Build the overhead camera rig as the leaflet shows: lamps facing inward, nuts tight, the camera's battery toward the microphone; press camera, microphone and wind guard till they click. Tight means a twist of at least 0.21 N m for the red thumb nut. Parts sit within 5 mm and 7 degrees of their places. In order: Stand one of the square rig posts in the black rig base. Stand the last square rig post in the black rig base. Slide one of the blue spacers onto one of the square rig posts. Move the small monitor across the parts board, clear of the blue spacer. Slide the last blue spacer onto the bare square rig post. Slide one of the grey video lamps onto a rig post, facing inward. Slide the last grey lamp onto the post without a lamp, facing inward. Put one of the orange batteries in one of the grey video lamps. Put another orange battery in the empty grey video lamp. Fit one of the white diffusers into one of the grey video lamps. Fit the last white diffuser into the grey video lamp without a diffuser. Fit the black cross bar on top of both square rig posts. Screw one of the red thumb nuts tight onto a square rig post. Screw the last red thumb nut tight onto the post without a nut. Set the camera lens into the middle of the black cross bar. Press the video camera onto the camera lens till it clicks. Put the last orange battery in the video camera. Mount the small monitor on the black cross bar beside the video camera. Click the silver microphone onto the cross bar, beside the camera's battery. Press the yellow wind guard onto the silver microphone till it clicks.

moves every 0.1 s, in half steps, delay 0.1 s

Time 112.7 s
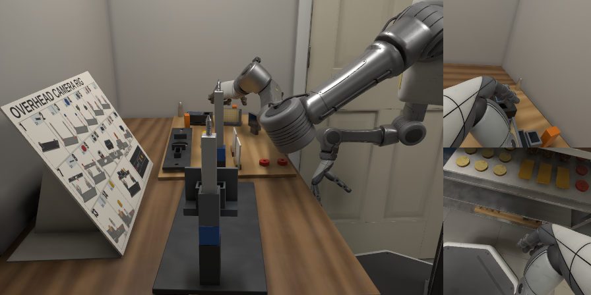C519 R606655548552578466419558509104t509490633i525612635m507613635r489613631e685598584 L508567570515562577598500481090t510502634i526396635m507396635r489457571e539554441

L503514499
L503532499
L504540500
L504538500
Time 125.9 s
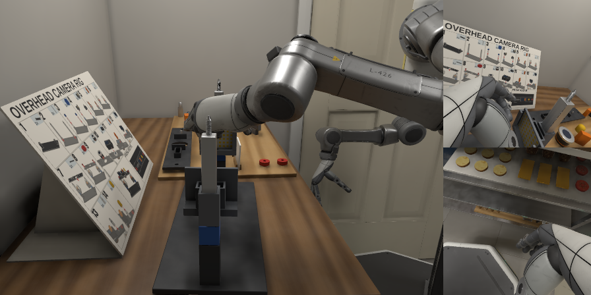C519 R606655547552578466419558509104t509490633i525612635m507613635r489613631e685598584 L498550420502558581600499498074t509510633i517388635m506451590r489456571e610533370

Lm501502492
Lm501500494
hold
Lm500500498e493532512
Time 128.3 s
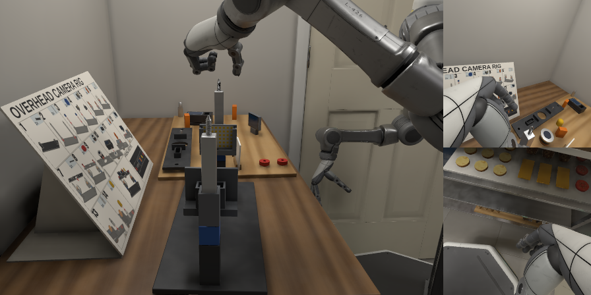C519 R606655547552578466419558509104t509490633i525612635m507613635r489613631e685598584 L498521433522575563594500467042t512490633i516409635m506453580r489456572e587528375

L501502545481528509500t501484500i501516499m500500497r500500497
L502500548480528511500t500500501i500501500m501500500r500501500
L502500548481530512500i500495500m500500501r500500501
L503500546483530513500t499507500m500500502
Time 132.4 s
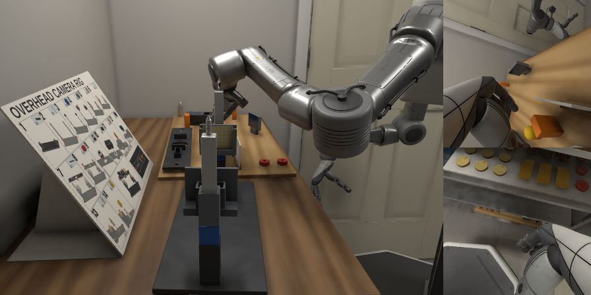C519 R606655547552578466419558509104t509490633i525612635m507613635r489613631e685598584 L497571506455583534447506416035t513485634i517414635m507453580r490456571e556543401

L503530499t500499500i499505500
L503520499t500499500i500505500
L503508499500500500500t500498500i500505500
L502500501t500497500i500506500
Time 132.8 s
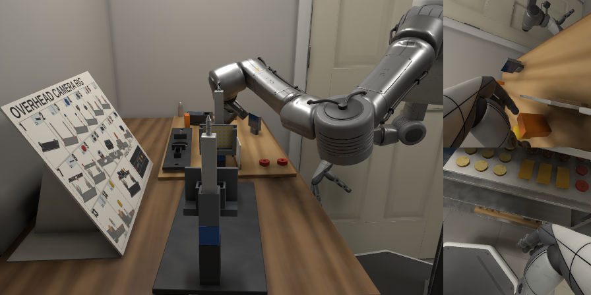C519 R606655547552578466419558509104t509490633i525612635m507613635r489613631e685598584 L497577506455583533447505415030t513483634i516420635m507453580r490456571e558545401

L502498501t501496500i500505500
Lt501496500i500506500
Lt501496500i500506500
Lt501496500i500506500
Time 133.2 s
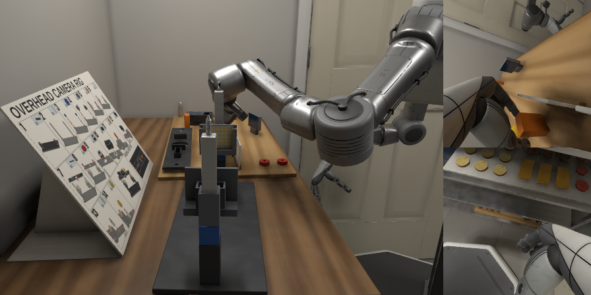C519 R606655547552578466419558509104t509490633i525612635m507613635r489613631e685598584 L497577506455583533447505415023t514479634i516426636m507453580r490456571e557545402

Lt501496500i500503500
Li501505498
Lt501488498i502514496m500500498r500500498
Lt501480495i503521493m500500496r500500497
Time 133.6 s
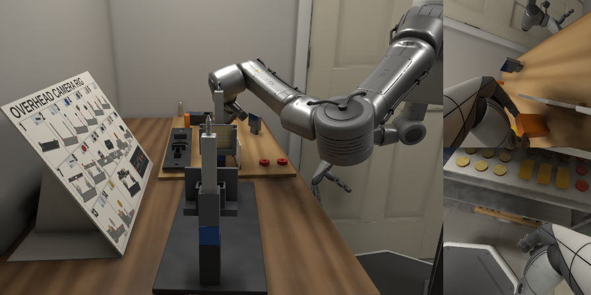C519 R606655547552578466419558509104t509490633i525612635m507613635r489613631e685598584 L497577506455583533447505415020t514477634i516429635m507453580r490456571e557545402

Lt502478494i503521493r500500497
Lt502477494i503521493m500500497r500500497
L503494499t502478494m500500497r500500497
L504482500t502478494m500500497r500500497
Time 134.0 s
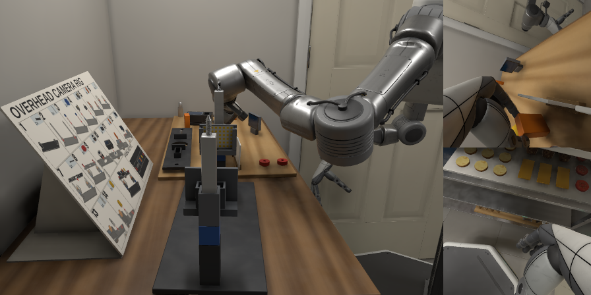C519 R606655547552578466419558509104t509490633i525612635m507613635r489613631e685598584 L497577506455583533447505415018t514476634i516430635m507453576r490456567e557545401

L503468502t502478494m500500497r500500497
L502452501t502478495m500500497r500499497
L503434499t502478495m500500497r500499497
L504416498t502478495m500500497r500499497
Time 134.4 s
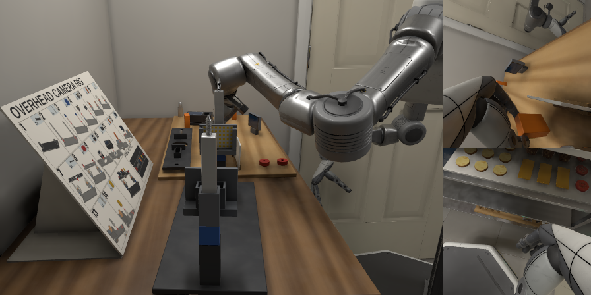C519 R606655547552578466419558509104t509490633i525612635m507613635r489613631e685598584 L497569506455583533448505415018t514476634i516430635m507453572r490456563e555540401

L500402493500496500500t502478494m500499497
L495404474500488500500t502478494r499499499
L491416453500480500500t502478494r499498499
L486436434500472500500t502478494m500499499
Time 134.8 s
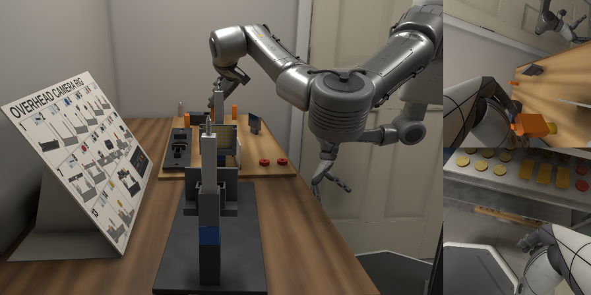C519 R606655548552578466419558509104t509490633i525612635m507613635r489613631e685598584 L496549501452583530453505412019t514476634i516430635m507452568r489455561e555529396

L482456424500466500500t501478495
L481472422500464500500t501478495
L479478421500464500500t501478495
L479480421499464502500t501478494
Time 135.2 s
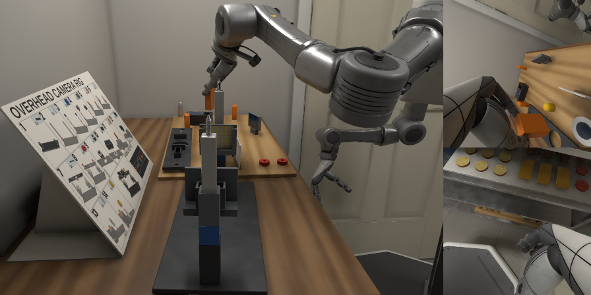C519 R606655547552578466419558509104t509490633i525612635m507613635r489613631e685598584 L491540482446583516480506402019t514476634i516430635m507451567r489453560e564523386

L480480419499464502500t501478494e537506476
L480480419499464502500t501478494
L479482421499464502500t501478494
L479482421499464502500t501478494
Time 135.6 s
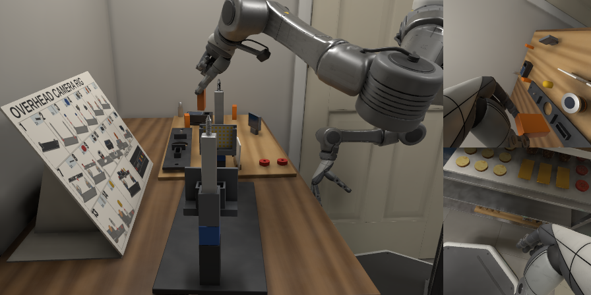C519 R606655547552578466419558509104t509490633i525612635m507613635r489613631e685598584 L486537466444583503503506400019t514476634i516430635m507451567r489453560e572524381

L479480418499462502500t501478494
L479482418497462501500t501478494
L482482420497464501500t501478494
L487484420497464501500t501478494
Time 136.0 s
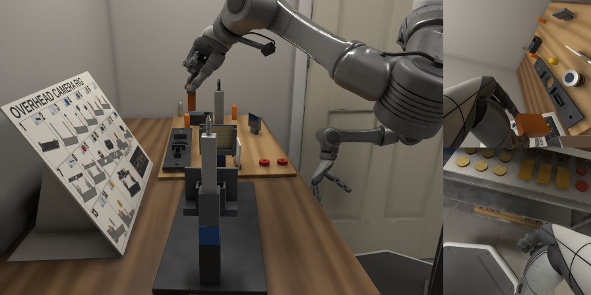C519 R606655547552578466419558509104t509490633i525612635m507613635r489613631e685598584 L481533447445582488530506405019t514476634i516430635m507451567r489453560e577525378

L491486421499462502500t501478494
L498488420499462502500t501478494
L504492421497464501500t501478494
L512494421497464501500t501478494
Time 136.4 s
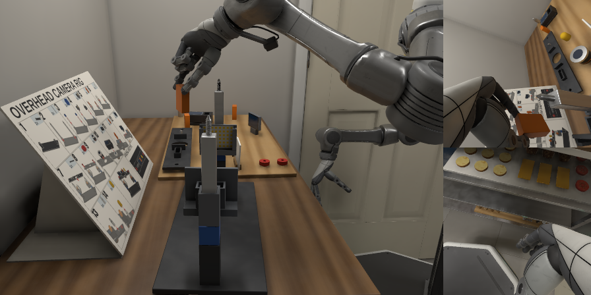C519 R606655547552578466419558509104t509490633i525612635m507613635r489613631e685598584 L480530429450582473554506416019t514476634i516430635m507451567r489453560e582527377

L518496422497464501500t501478494
L521498422498462499500t501478494
L521498422498462499500t501478494
L521500422497464501500t501478494
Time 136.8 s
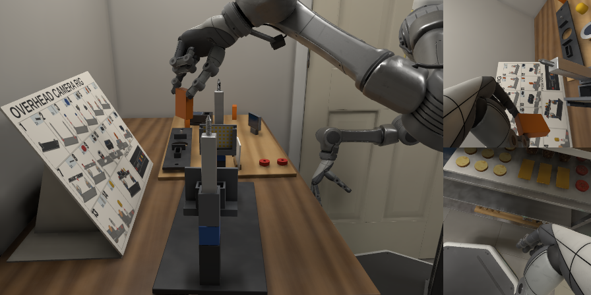C519 R606655547552578466419558509104t509490633i525612635m507613635r489613631e685598584 L483529411459582461575506434019t514476634i516430635m507451567r489453560e588530375

L522500423497464501500t501478494
L523500421498462499500t501478494
L522498423498462499500t501478494
L521498422497464501500t501478494
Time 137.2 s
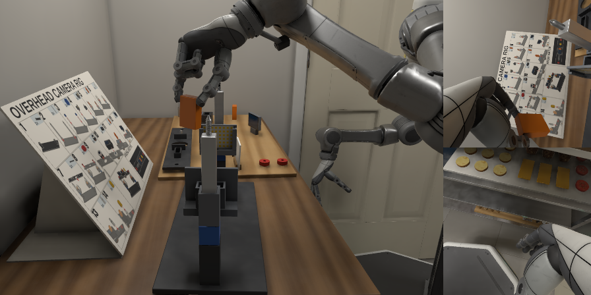C519 R606655547552578466419558509104t509490633i525612635m507613635r489613631e685598584 L489529392472582450591506460019t514476634i516430635m507451567r489453560e593532374

L522500420497464501500t501478494
L522500420498462499500t501478494
L521502422498464499500t501478494
L520504431497468498500t501478494
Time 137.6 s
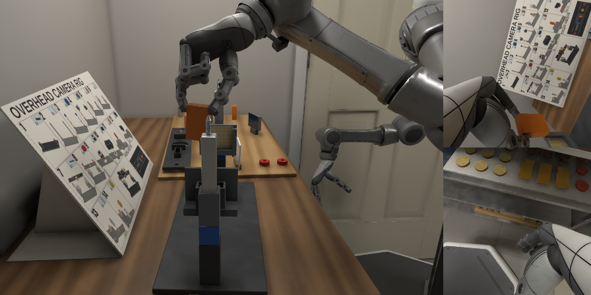C519 R606655547552578466419558509104t509490633i525612635m507613635r489613631e685598584 L493529376485582445598506483019t514476634i516430635m507451567r489453560e595533373

L517510443497474498500t501478494
L511518462498482499500t501478494
L508526479500490500500t501478494
L505518491497494501500t501478494
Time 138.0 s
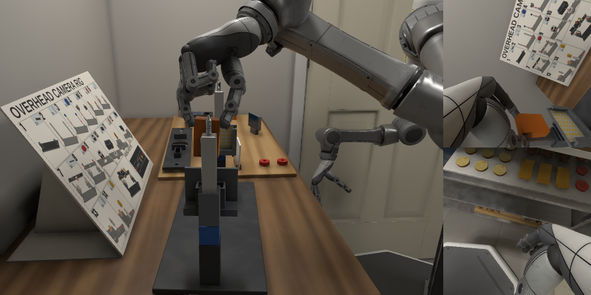C519 R606655547552578466419558509104t509490633i525612635m507613635r489613631e685598584 L496532365495582443600505499019t514476634i516430635m507451567r489453560e597535373

Lt501478494
Lt500478494
Lt500478494
L503500502t500478494
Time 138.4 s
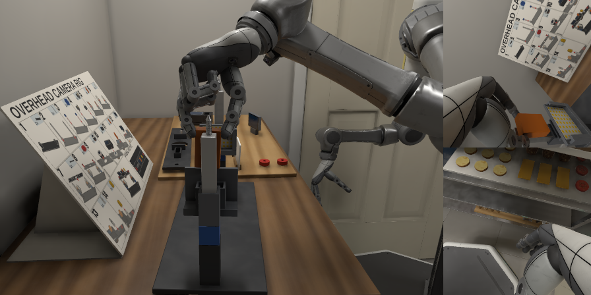C519 R606655547552578466419558509104t509490633i525612635m507613635r489613631e685598584 L496534364496581442600506501019t514476634i516430635m507451567r489453560e597535374

L503514502502500497500t500478494
L505526503501500494500t500478494
L503526502501502494500t500478494
L503518502500502496500t500478494
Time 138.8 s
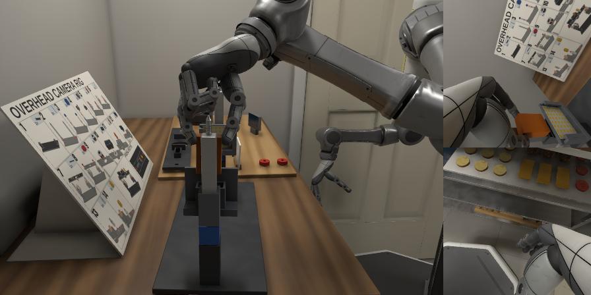C519 R606655547552578466419558509104t509490633i525612635m507613635r489613631e685598584 L496538365498582442600503501019t514476634i516430635m507451567r489453560e597536374

L504508500t500478494
L504500500t500478494
Lt500478494
Lt500478494
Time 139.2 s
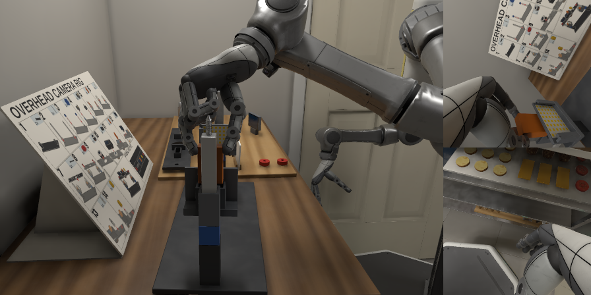C519 R606655547552578466419558509104t509490633i525612635m507613635r489613631e685598584 L496541365499582442600501500019t514476634i516430635m507451567r489453560e598536374

Lt500478494
L503498499500498500500t500478494
L503500499t500478494
L503504502t500478494
L503508502t500478494
L503508499t500478494
